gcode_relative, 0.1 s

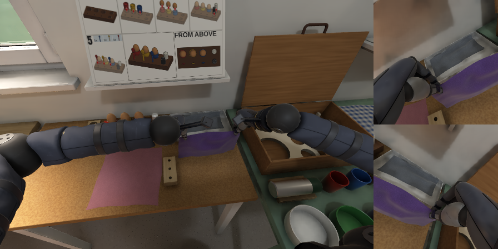R 489 -282 156, 10 11 -99, 99 -10 9, 0, tips 15 46 125, 16 58 127, 7 45 63, -10 43 56, -22 42 51. L 508 -88 153, 7 -22 -97, -99 10 -10, 0, tips 17 -46 125, 16 -58 126, 6 -45 63, -10 -43 56, -22 -42 51. Base. Head -12 46. Camera 129 -17 617, 68 -14 -72, -21 -98 0

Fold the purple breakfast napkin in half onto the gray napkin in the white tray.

T1 G91 G1 X4.0 Y-0.5 Z0.3 A-0.2 B-1.1 C0.2 S0.0
T2 G91 G1 X3.5 Y0.0 Z0.6 A-0.2 B-0.8 C0.0 S0.0
